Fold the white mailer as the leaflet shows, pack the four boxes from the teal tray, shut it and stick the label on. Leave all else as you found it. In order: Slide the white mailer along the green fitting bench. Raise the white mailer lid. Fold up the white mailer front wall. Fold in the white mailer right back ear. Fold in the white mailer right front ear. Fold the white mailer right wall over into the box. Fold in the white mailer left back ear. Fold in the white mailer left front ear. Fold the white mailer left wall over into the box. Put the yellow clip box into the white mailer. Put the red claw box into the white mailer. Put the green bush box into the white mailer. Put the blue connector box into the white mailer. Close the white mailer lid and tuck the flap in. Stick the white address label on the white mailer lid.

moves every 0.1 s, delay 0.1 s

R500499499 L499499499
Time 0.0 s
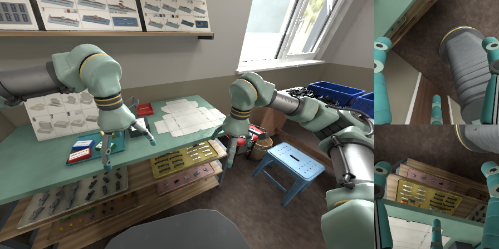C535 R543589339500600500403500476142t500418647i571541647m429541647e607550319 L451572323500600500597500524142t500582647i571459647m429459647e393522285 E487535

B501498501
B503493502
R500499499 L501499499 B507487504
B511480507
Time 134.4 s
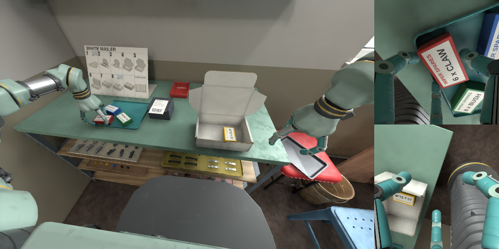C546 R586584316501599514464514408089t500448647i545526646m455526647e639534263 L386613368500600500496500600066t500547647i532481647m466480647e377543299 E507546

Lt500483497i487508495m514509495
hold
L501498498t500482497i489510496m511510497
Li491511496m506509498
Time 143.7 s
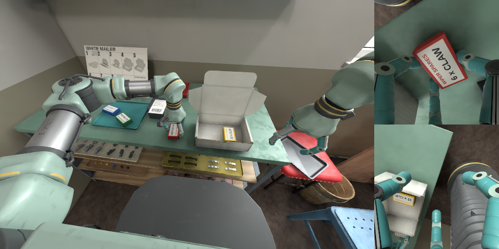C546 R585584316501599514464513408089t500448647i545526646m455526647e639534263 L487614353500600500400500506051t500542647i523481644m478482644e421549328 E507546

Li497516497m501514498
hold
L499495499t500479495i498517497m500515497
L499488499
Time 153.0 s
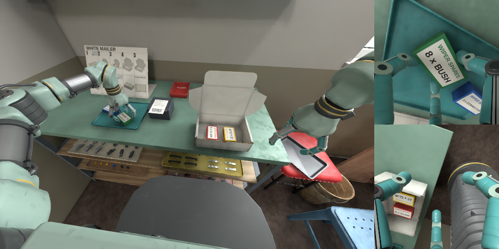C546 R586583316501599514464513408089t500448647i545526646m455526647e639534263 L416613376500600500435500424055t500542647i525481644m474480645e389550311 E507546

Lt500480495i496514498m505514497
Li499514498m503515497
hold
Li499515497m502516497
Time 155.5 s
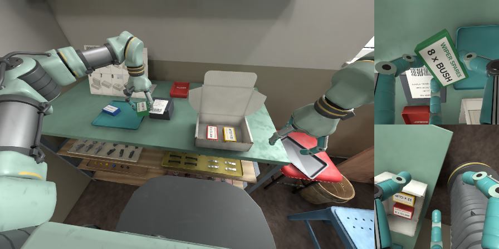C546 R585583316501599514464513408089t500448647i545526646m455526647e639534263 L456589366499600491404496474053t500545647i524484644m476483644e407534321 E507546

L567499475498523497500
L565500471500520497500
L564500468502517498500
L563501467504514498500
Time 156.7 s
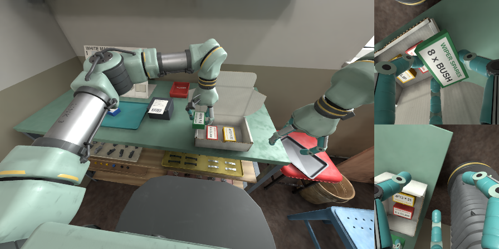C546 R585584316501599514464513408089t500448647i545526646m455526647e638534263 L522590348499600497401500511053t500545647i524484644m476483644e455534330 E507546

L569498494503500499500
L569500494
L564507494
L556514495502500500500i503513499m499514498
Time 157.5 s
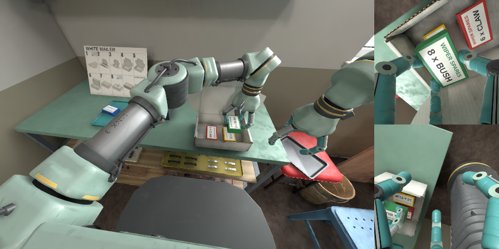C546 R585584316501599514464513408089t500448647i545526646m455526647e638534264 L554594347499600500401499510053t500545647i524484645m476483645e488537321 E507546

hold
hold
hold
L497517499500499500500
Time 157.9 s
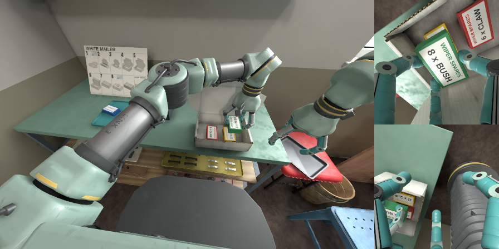C546 R585583316501599514464513408089t500448647i545526646m455526647e638534264 L555594347500600500401500511053t500545647i524484645m476483645e489537321 E507546

L495534499
L495539499500498500500
L497530499t500482496i499506499m501507499
L498516499t500494499i501503500m500504500
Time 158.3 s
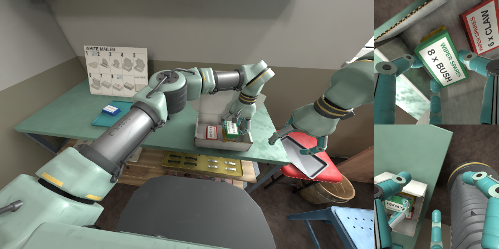C546 R585584316501599514464513408089t500448647i545526646m455526647e638534263 L554605347500600500400500509053t500545647i524484645m476483645e487544322 E507546

Lt500501500i501500500m499500500
Lt500502500i503500500m498500500
Lt500503500i504499500m496499500
Lt500503500i505499500m495498500
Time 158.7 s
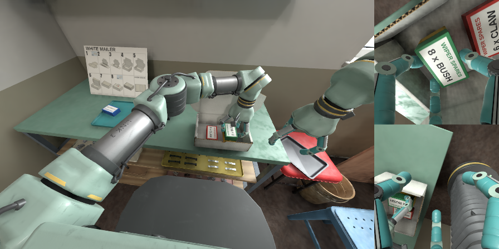C546 R585583316501599514464513408089t500448647i545526646m455526647e638534264 L554607347500600500400500509058t500548647i525482645m474482645e487545323 E507546

Lt500511500i520491501m481491501
Lm483492501
Lt500505500i514493501m486494501
Lt500497500
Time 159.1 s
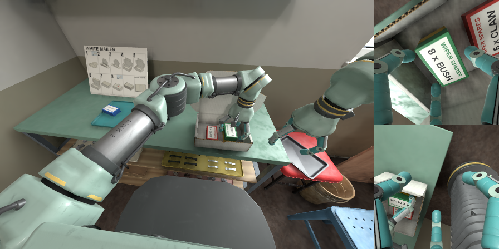C546 R585584316501599514464513408089t500448647i545526646m455526647e638534264 L554607347500600500400500509089t500558647i543474646m458474646e487545323 E507546

Lt500494500
hold
Li501500500
hold
hold
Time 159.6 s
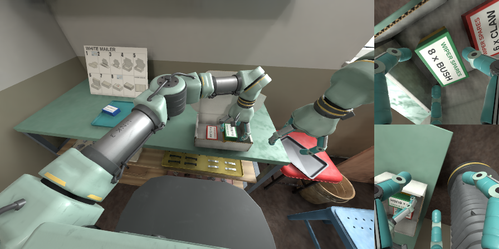C546 R585584316501599514464513408089t500448647i545526646m455526647e638534264 L554607347500600500400500509088t500552647i545474646m456474646e487545323 E507546

hold
hold
L498499499
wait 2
L496476499
L492455499m499500501
L475448500
L456457500499501500500i501500500m499500500
L439474502498501500500t500501500
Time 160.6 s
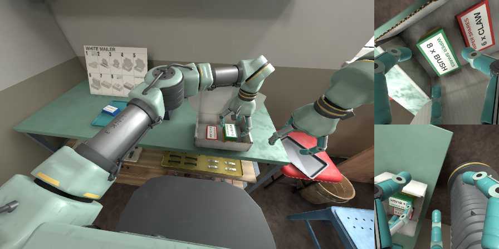C546 R585584316501599514464513408089t500448647i545526646m455526647e638534264 L550595347500600501400500509088t500552647i545474646m455474647e480536325 E507546

L430486503
L427494503497500500500m499500500
L426496503i501499500
L426497502497500501500
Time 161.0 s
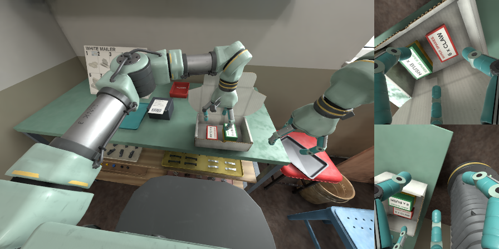C546 R585583316501599514464513408089t500448647i545526646m455526647e638534263 L528591348500600499400500510089t500553647i545474646m454474647e457534330 E507546

L426497503
L426498505498500501500
L426498509497498501500t500501500m499499500
L429498517497495501500
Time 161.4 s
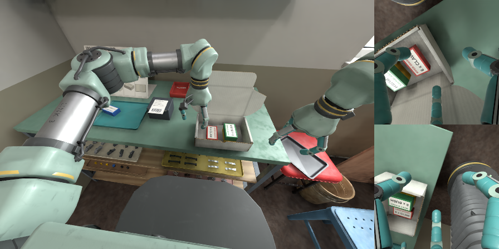C546 R585583316501599514464513408089t500448647i545526646m455526647e638534263 L504590349500600496400500510090t500553647i546473646m454474647e435533330 E507546

L432497525496491501500
L436497534496488501500
L438497539496485502500
L438497540497483502500
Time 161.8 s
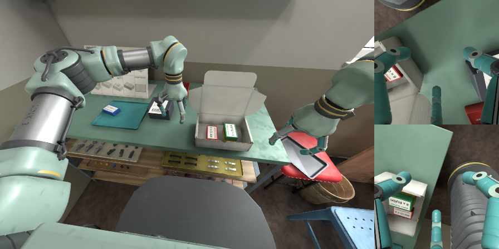C546 R585583316501599514464513408089t500448647i545526646m455526647e639534263 L483589358500600492400499499091t500554647i546473646m453473647e421533326 E507546

L437498538499481503500
L434498533501479503500
L432499528504478503500
L430499525506476503500
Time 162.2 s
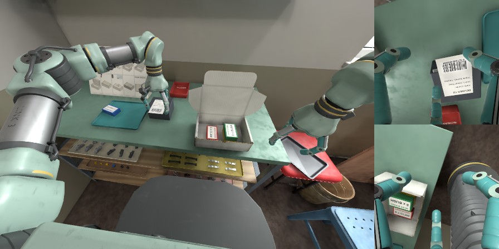C546 R585584316501599514464513408089t500448647i545526646m455526647e639534263 L462589370499600490402497478091t500554647i546473646m453473647e413532323 E507546

L430499523507475503500
L430499523507475503500
L430499522507475502500
L430500522507475501500
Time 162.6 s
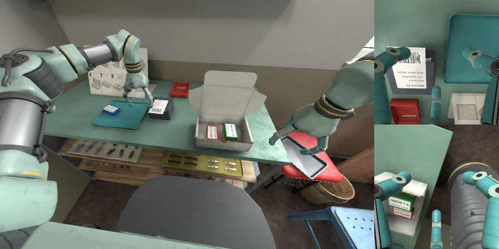C546 R586583316501599514464514408089t500448647i545526646m455526647e639534263 L440589378498600497412496452091t500554647i546473646m453473647e403533319 E507546

L430500522507474501500
L430500522508474501500
L430499522508474500500
L430499522508475500500
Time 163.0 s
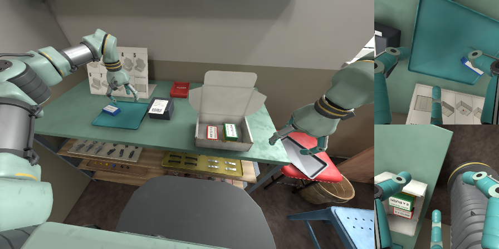C546 R586583316501599514464513408089t500448647i545526646m455526647e639534263 L417590386497600504430500429091t500554647i546473646m453473647e397535315 E507546

L432502521507476500500
L440514518506479500500
L452526514505482499500
L470524509504489500500
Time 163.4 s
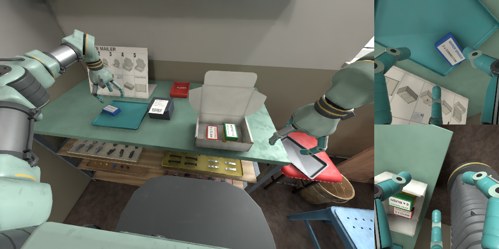C546 R586583316501599514464514408089t500448647i545526646m455526647e639534263 L396592393496599510451507413091t500554647i546473646m453473647e398539316 E507546

L485515504503494500500
hold
hold
hold
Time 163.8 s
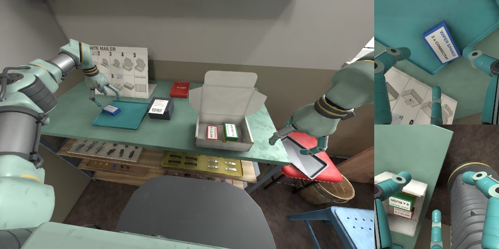C546 R586583316501599514464513408089t500448647i545526646m455526647e639534263 L390597395496599512458509410091t500554647i546473646m453473647e398542316 E507546

hold
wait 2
L502498498
hold
hold
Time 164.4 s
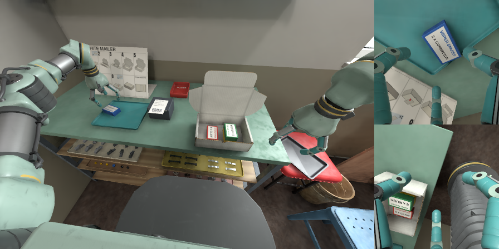C546 R586583316501599514464513408089t500448647i545526646m455526647e639534263 L390597395495599513458510410091t500554647i546473646m453473647e397542316 E507546

hold
L500499498
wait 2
L500510500
L500521501500499500500
L500530501
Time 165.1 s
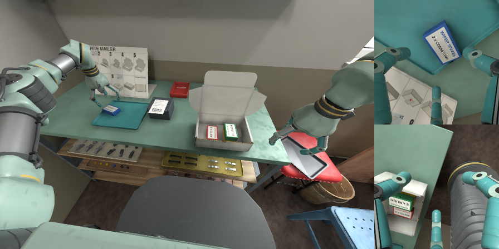C546 R586583316501599514464514408089t500448647i545526646m455526647e639534263 L390599395495599513458510410091t500554647i546473646m453473647e398544317 E507546

L500533501
L500531499
L500527499
L500518498
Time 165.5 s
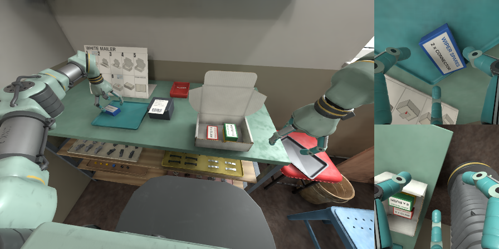C546 R586583316501599514464513408089t500448647i545526646m455526647e639534263 L390610396495599512458509410091t500554647i546473646m453473647e398549317 E507546

hold
hold
Lt500496500i496503501m504502500
Lt500488500i489506501m510506500
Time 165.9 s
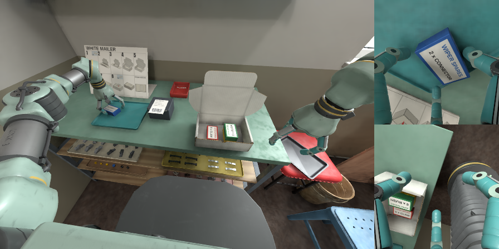C546 R586583316501599514464513408089t500448647i545526646m455526647e639534263 L390613396495599512458509410091t500554647i546473646m453473647e398551317 E507546

Li489506500m510506500
Lt500488500i490506500m510506500
Lt500488500i490506500m510506500
Lt500496499i496503499m503503499
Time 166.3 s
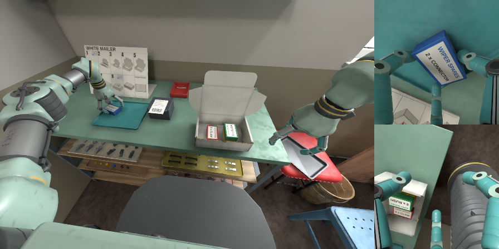C546 R586583316501599514464513408089t500448647i545526646m455526647e639534263 L390613396495599513458509410069t500543647i536478647m463478647e398551317 E507546

Lt500490497i489508496m510507497
Lt500484495i483513493m517513494
Lt500482495i481513493m519512494
Lt500479495i482515494m516511495
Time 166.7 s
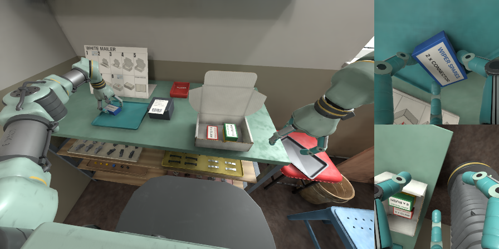C546 R586583316501599514464513408089t500448647i545526646m455526647e639534263 L390613396495599512458509410059t500542647i528480645m471480645e398551317 E507546

Lt500478494i489513496m510512496
Lt500479495i495513498m504512498
Li497514497m502512498
Li497515497m501514498
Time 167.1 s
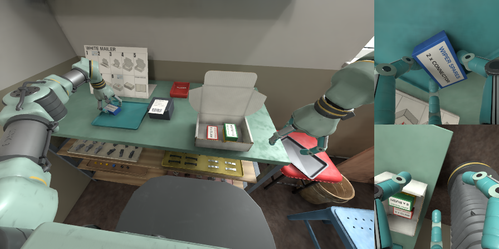C546 R586583316501599514464513408089t500448647i545526646m455526647e639534263 L390613396495599513458509410051t500542647i521481644m478481644e398551317 E507546

Li498516497
L501495498
L501488498i491511496m509510496
L501473498
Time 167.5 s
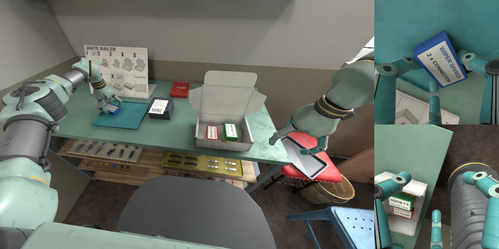C546 R586583316501599514464513408089t500448647i545526646m455526647e639534263 L390613396495599512458509410051t500543647i521482644m477482644e398550317 E507546

L501454498
L508442496499502500500
L520440492498506501500i492512495m507512496
L535451486496512501500
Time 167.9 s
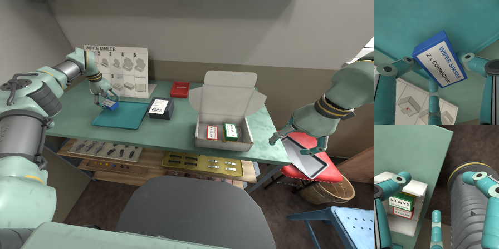C546 R586583316501599514464513408089t500448647i545526646m455526647e639534263 L391599395496599512457509410050t500542647i520481644m478481644e399542317 E507546

L550469481495518502500
L559485477493522501500
L565494475493524501500
L566497475493524500500
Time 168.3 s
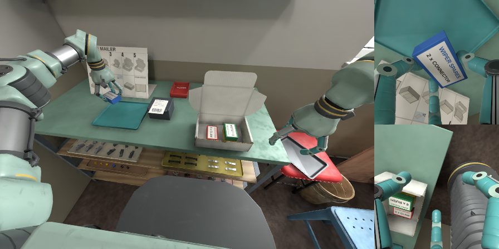C546 R586583316501599514464513408089t500448647i545526646m455526647e639534263 L407590390496600508440503420050t500542647i520481644m478481644e398536316 E507546

L567498475493525500500
L567498475492525499500
L567498475493525499500
L567498475493524499500
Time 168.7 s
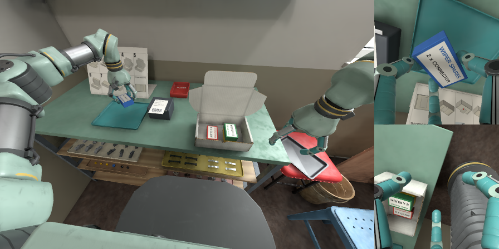C546 R586583316501599514464513408089t500448647i545526646m455526647e639534263 L429589382497600501421498439050t500542647i520481644m478481644e402534318 E507546

L567498475493524498500
L567498475493524497500
L566498475493524497500
L565499473494524497500
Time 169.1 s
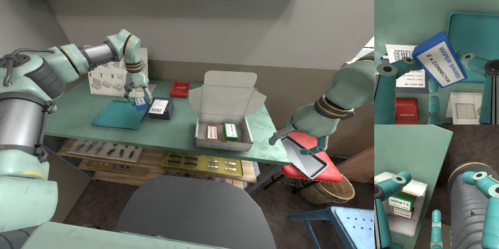C546 R585583316501599514464513408089t500448647i545526646m455526647e639534263 L451589375498600494407496463050t500542647i520481644m478481644e411533322 E507546

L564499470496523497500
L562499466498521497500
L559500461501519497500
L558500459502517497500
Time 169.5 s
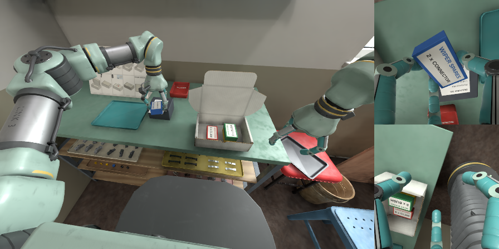C546 R585584316501599514464513408089t500448647i545526646m455526647e639534263 L472589365498599490401497488050t500542647i520481644m478481644e419532326 E507546

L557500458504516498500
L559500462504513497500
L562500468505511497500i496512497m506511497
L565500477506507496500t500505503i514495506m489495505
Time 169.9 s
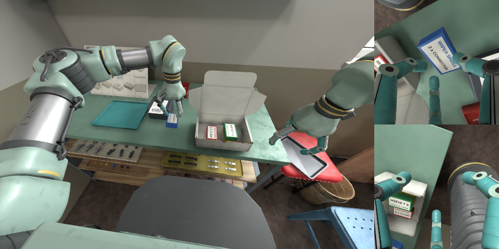C546 R585583316501599514464513408089t500448647i545526646m455526647e639534263 L491590353499600495400500505024t500525643i514490640m484490641e429533329 E507546

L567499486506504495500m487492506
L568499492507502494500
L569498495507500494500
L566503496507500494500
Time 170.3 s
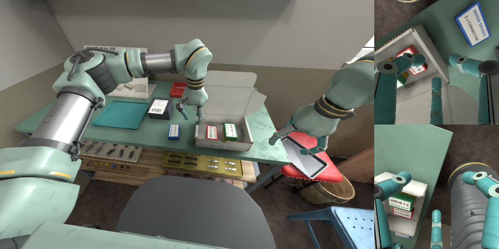C546 R585584316501599514464513408089t500448647i545526646m455526647e638534263 L513590349504600501401504510048t500533647i528484647m473484646e445535331 E507546

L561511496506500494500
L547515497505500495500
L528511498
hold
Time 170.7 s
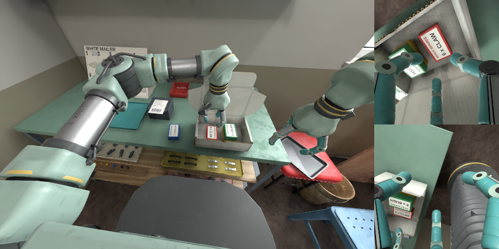C546 R585584316501599514464513408089t500448647i545526646m455526647e638534263 L532593349509599508401508511050t500533647i529484647m472484647e458538331 E507546

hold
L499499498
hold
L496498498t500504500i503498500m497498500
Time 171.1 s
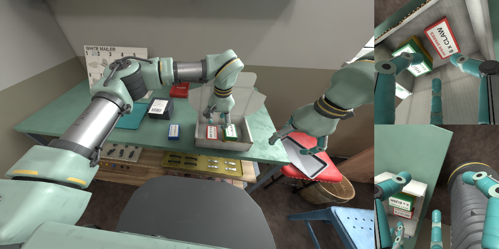C546 R585583316501599514464513408089t500448647i545526646m455526647e638534263 L534594349510599509401509511050t500533647i529484647m472484647e459539331 E507546

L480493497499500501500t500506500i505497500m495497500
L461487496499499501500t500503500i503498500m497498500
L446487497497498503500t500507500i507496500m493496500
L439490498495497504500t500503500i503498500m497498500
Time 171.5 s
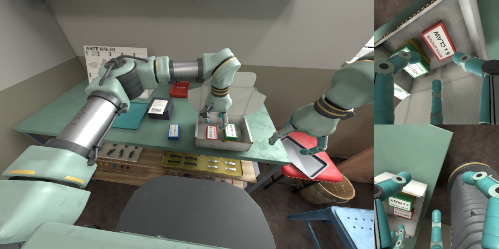C546 R585584316501599514464513408089t500448647i545526646m455526647e638534263 L527592348509599508401509510059t500538647i532481647m468481647e450537331 E507546

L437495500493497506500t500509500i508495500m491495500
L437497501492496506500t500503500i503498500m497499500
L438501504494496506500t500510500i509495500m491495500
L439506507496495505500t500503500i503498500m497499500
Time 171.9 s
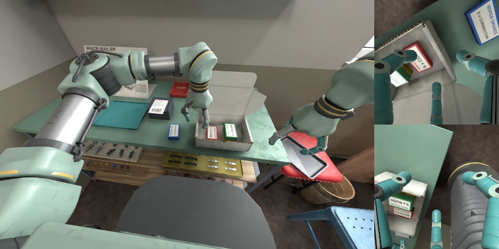C546 R585583316501599514464513408089t500448647i545526646m455526647e638534263 L507591348504600501400504506073t500545647i538478647m461478647e435535330 E507546

L445518510499495503500t500509500i508496500m492495500
L455526512501495502500m495497500
L470523509
hold
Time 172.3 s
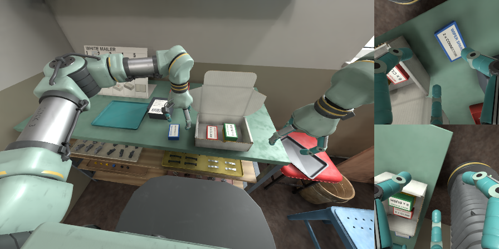C546 R585583316501599514464513408089t500448647i545526646m455526647e639534263 L491596351500600500400500500090t500553647i546474647m454474647e423539328 E507546

L494504502
hold
hold
hold
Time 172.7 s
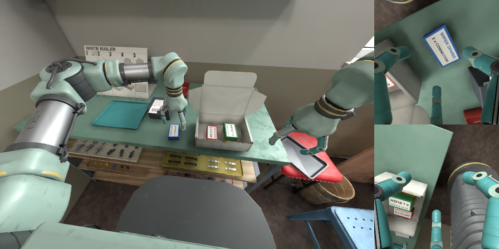C546 R585584316501599514464513408089t500448647i545526646m455526647e639534263 L488599352500600500400500500092t500554647i547473647m454473647e422539328 E507546

hold
hold
L499499499
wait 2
L498520500
L499539500
L499546500
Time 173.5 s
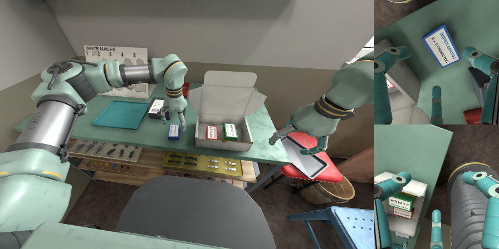C546 R585583316501599514464514408089t500448647i545526646m455526647e638534263 L488604353499600500400499500092t500554647i547473647m454473647e422543328 E507546

L499538500
L499522499
hold
L499503498
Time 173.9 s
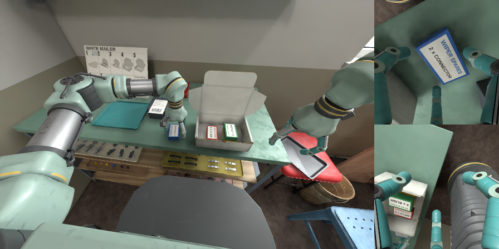C546 R585584316501599514464513408089t500448647i545526646m455526647e639534263 L488614353499600500400499500092t500554647i547473647m454473647e422549328 E507546

Lt500496500i497501500m503502500
Lt500488500i490505500m510506500
hold
Lt500489500i490506500m510506500
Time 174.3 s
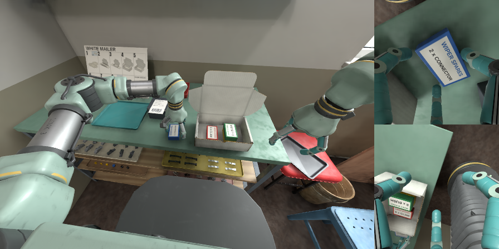C546 R585583316501599514464513408089t500448647i545526646m455526647e639534263 L488614353500600500400500500075t500545647i540477647m460477647e422549329 E507546

Lt500488500i490506500m511506500
Lt500496499i496502499m504502499
Lt500490497i490507497m510507497
Lt500484495i483512494m516512494
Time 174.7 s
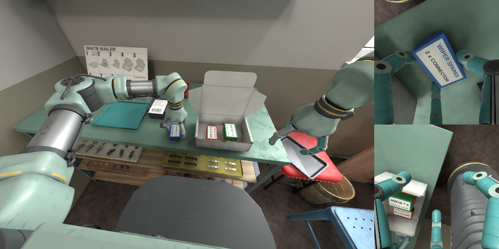C546 R585583316501599514464513408089t500448647i545526646m455526647e639534263 L488614353500600500400500500066t500542647i534478647m466478647e422549329 E507546

Lt500482495i483513494m517514494
Lt500478495i485513495m517516494
Lt500478494i489515495m510514496
Lt500479495i493515496m505513497
